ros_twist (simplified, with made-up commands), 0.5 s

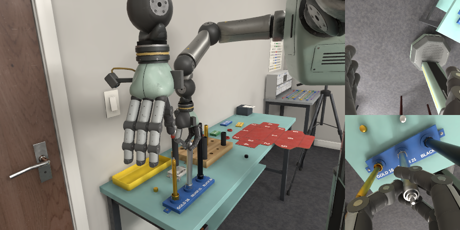R 468 -2 174, -1 -1 -100, -67 -74 1, 15, tips 0 -7 141, 23 -2 139, 0 26 148, -23 -1 140. L 406 420 367, 0 0 -100, 0 -100 0, 126, tips 0 76 145, 23 -74 147, 0 -74 147, -23 -74 147. Base. Camera 241 795 524, 32 -91 -26, -95 -32 -4

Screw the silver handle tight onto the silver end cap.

right_twist: {linear: {x: 0.000, y: -0.003, z: -0.001}, angular: {x: -0.02, y: -0.03, z: -2.20}}
right_gripper: {position: 0.002}
right_thumb: {thumb_x: 0.000, thumb_y: -0.036, thumb_z: 0.021}
right_index: {index_x: 0.000, index_y: 0.019, index_z: 0.006}
right_middle: {middle_x: 0.000, middle_y: 0.024, middle_z: 0.011}
right_ring: {ring_x: 0.000, ring_y: 0.018, ring_z: 0.007}
left_twist: {linear: {x: 0.000, y: 0.000, z: 0.000}, angular: {x: 0.00, y: 0.00, z: 0.00}}
left_gripper: {position: 0.126}
left_thumb: {thumb_x: 0.000, thumb_y: 0.000, thumb_z: 0.000}
left_index: {index_x: 0.000, index_y: 0.000, index_z: 0.000}
left_middle: {middle_x: 0.000, middle_y: 0.000, middle_z: 0.000}
left_ring: {ring_x: 0.000, ring_y: 0.000, ring_z: 0.000}
cmd_vel: {linear: {x: 0.000, y: 0.000}, angular: {z: 0.000}}
